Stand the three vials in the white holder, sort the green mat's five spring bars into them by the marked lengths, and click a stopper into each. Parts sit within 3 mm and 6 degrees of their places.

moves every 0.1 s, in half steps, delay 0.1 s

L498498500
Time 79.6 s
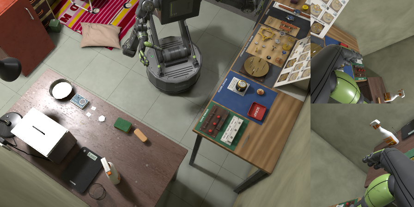C564 R482821479576507435435494424096t515488623i521606624m504606625r487607622l472604602e437891544 L621800551427495431434478572096t515512623i521394624m504394625r487393622l472396602e647871621

R498496500 L498496500
R498488500e500488500 L500488500e500488500
R498476500e500478502 L500476500e500478500
R500466500e500466502 L500466500e498468500
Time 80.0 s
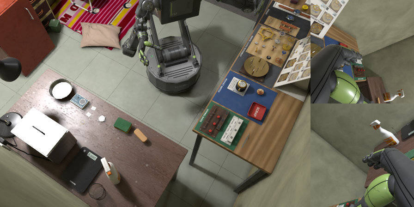C564 R482819479576507435435494424096t515488623i521606624m504606625r487607622l472604602e437890544 L621798551427495431434478572096t515512623i521394624m504394625r487393622l472396602e647870621

R500458500e500460500 L498458500e500458500
R498448500e501450494 L498448500e504448500
R498446500e501450492 L498444500e506446503
R500450500e501452494 L500448500e504450502
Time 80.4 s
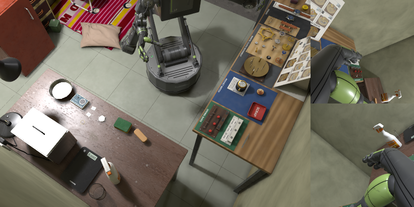C564 R482810479576507435435494424096t515488623i521606624m504606625r487607622l472604602e437881543 L621788551427495431434478572096t515512623i521394624m504394625r487393622l472396602e647861622

R500456500e500456498 L500454500e500456500
R498456500e500458500 L498456500e500458500
R498460500e500460504 L498460502e498462500
R498458502e500460504 L498458502e498462500
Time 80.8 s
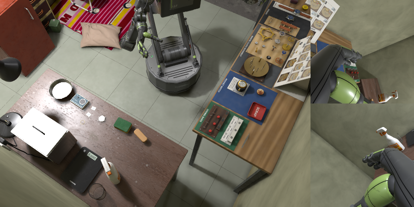C564 R482800479576507435435494424096t515488623i521606624m504606625r487607622l472604602e437871542 L621778551427495431434478572096t515512623i521394624m504394625r487393622l472396602e648850622

R498458502e500458502 L498456500e498460498
R500456500e500458500 L498456500e500456498
R500456500e500458500 L500456500e500458500
R498456502e500458500 L500456502e500458500
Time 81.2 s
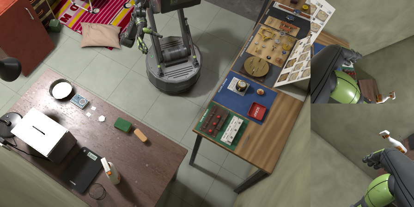C564 R482790479576507435435494424096t515488623i521606624m504606625r487607622l472604602e437860542 L621768551427495431434478572096t515512623i521394624m504394625r487393622l472396602e647839622

R498458502e500458500 L498456502e500458500
R498460500e500460502 L498458502e500460500
R498458500e500460502 L498458500e500460500
R498456502e500458500 L498456500e500458500
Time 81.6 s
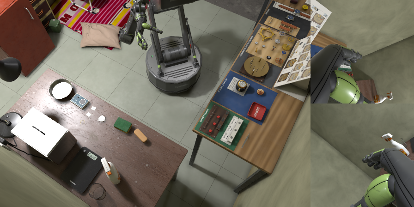C564 R482781479576507435435494424096t515488623i521606624m504606625r487607622l472604602e437851542 L621759551427495431434478572096t515512623i521394624m504394625r487393622l472396602e647830622

R498456502e500458500 L498456502e500458500
R498458502e500460502 L498458502e498460500
R498464502e501466508 L498466502e494468497
R500476502e501476510 L498476502e494480497
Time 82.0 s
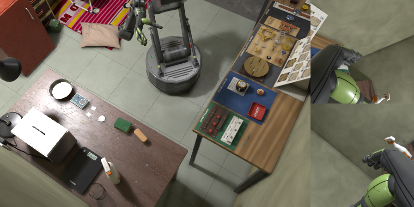C564 R482773479576507435435494424096t515488623i521606624m504606625r487607622l472604602e437842543 L621751551427495431434478572096t515512623i521394624m504394625r487393622l472396602e647822622

R500488502e499488506 L498486502e496490498
L498494502
hold
hold
hold
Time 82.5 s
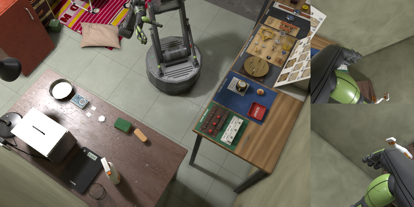C564 R482771479576507435435494424096t515488623i521606624m504606625r487607622l472604602e437841544 L621750551427495431434478572096t515512623i521394624m504394625r487393622l472396602e646821621

hold
B503499500
B509495502
B517491503
B526487505
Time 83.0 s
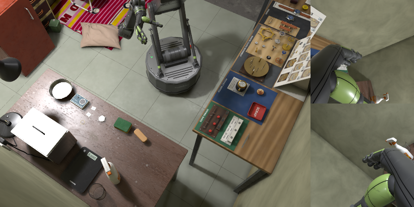C564 R483771476576507435436493424096t515488623i521606624m504606625r487607622l472604602e437841540 L621750549428495431433478571096t515512623i521394624m504394625r487393622l472396602e646821618

B534483505
B541479507
B547476508
B552474509
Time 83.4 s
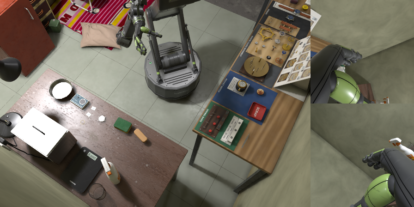C564 R482771456577507437437494423096t515488623i521606624m504606625r487607622l472604602e435841519 L618750532429495430432478570096t515512623i521394624m504394625r487393622l472396602e643821602

B556472509
B559470510
B562469511
B563469511
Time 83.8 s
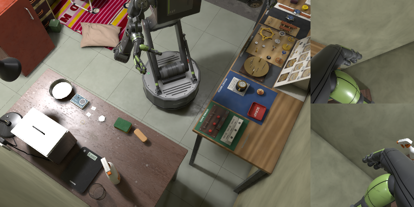C564 R482771431579507439439494421096t515488623i521606624m504606625r487607622l472604602e434841497 L616750510431495428430478568096t515512623i521394624m504394625r487393622l472396602e639821584

B562469511
B561469511
B558471510
R497496506 B555472509
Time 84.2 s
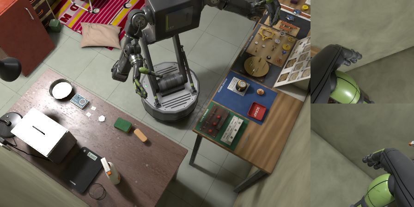C564 R483771396581507442442494419096t515488623i521606624m504606625r487607622l472604602e433841457 L615750480434495425428478566096t515512623i521394624m504394625r487393622l472396602e634821553

B550475508
B545477508
B539481507
B532484506
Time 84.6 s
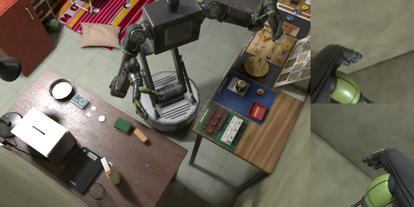C564 R484772376582507444444494417096t515488623i521606624m504606625r487607622l472604602e433841439 L614750462435495424426478564096t515512623i521394624m504394625r487393622l472396602e633821537

B523488504
B515492502
B507497501
hold
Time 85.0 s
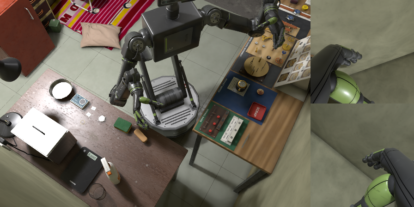C564 R485772365583507444445494417096t515488623i521606624m504606625r487607622l472604602e433841425 L614750453436495423426478563096t515512623i521394624m504394625r487393622l472396602e632821527

hold
hold
hold
hold
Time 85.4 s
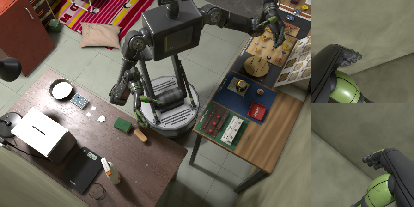C564 R485771366583507444445494417096t515488623i521606624m504606625r487607622l472604602e433841425 L614750454436495423426478563096t515512623i521394624m504394625r487393622l472396602e632821527

hold
hold
hold
E500501
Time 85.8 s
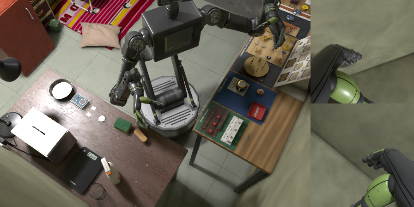C564 R485771366583507444445494417096t515488623i521606624m504606625r487607622l472604602e433841425 L614750454436495423426478563096t515512623i521394624m504394625r487393622l472396602e632821527

E508514
E524541
E543575
E559604
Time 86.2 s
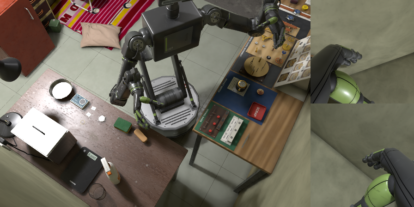C564 R485771366583507444445494417096t515488623i521606624m504606625r487607622l472604602e433841425 L614750454436495423426478563096t515512623i521394624m504394625r487393622l472396602e632821527

E567617
E565613
E552590
E532555
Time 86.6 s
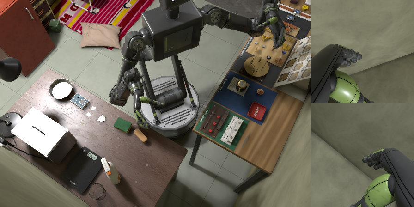C564 R485771366583507444445494417096t515488623i521606624m504606625r487607622l472604602e433841425 L614750454436495423426478563096t515512623i521394624m504394625r487393622l472396602e632821527

hold
hold
hold
hold
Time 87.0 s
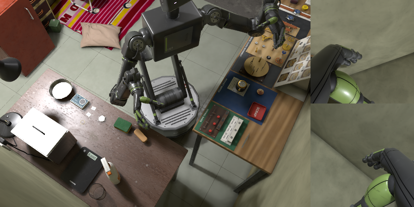C564 R485771366583507444445494417096t515488623i521606624m504606625r487607622l472604602e433841425 L614750454436495423426478563096t515512623i521394624m504394625r487393622l472396602e632821527

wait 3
Li499500500m500508500r500503501
Li497500500m500530494r500525500l501510505
Li495500500m501553474r501555484l504540505
Li495500500m502552453r502560458l507562484
Lm502532456r503540446l506553457
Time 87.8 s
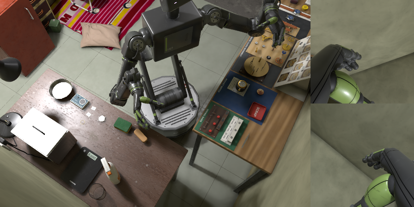C564 R485771366583507444445494417096t515488623i521606624m504606625r487607622l472604602e433841425 L614750454436495423426478563081t515512623i517395624m505437611r488434616l474421610e632821527

Lr501514460l503526455
Lr501502483l500504471
Lr500500495l500500493
Ll501500498
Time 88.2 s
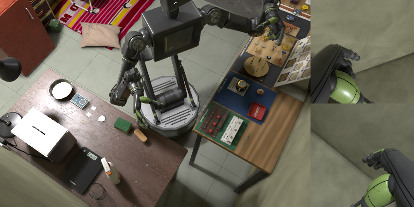C564 R485771366583507444445494417096t515488623i521606624m504606625r487607622l472604602e433841425 L614750454436495423426478563072t515512623i515395624m506457575r490460567l478461562e632821527

Lt500498501i500504501l501500498
L495510494502502494500t500488502i500517502
L491526484506504485500t500488501i500517501
L486544475510506475500t500487501i500513501
L481556467512508469500i500511500
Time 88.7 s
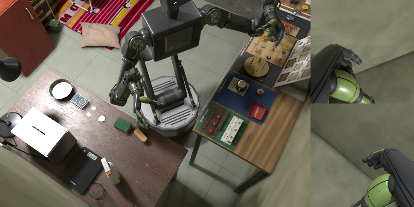C564 R485771366583507444445494417096t515488623i521606624m504606625r487607622l472604602e433841425 L614753452435500424426481564057t515505624i515409626m506457575r490460566l479461560e631822527

L479562463513508468500i500512500
L479562461514508466500t500498498
L479560463512508465500t500493499i500512500
L479562463512510465500t500490500i500511500
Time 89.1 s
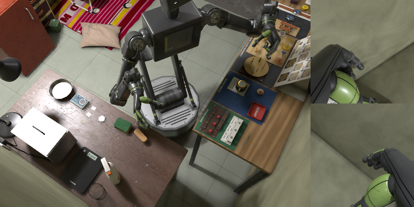C564 R485771366583507444445494417096t515488623i521606624m504606625r487607622l472604602e433841425 L610767444433523429426492567042t515496625i515422625m506457575r490460566l479461560e630824527

L480562466512510465500t500489500i500505500
L480560469512510465500t500489500i500505500
L479560471512512465500t500490500
L479558471511512466500t500489500
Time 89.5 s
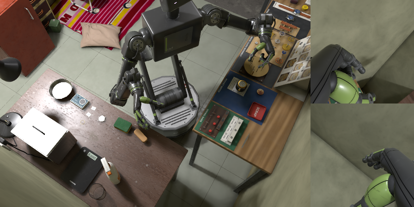C564 R485771366583507444445494417096t515488623i521606624m504606625r487607622l472604602e433841425 L606781437437546437431505572026t515484625i515431626m506457575r490460566l479461560e630823528

L479558473511514466500t500493499i501509498m500500499
L478558475510514465500t500499500i499500500m500499500
L478556475510514465500t499498500i499499500
L479556478508514467500
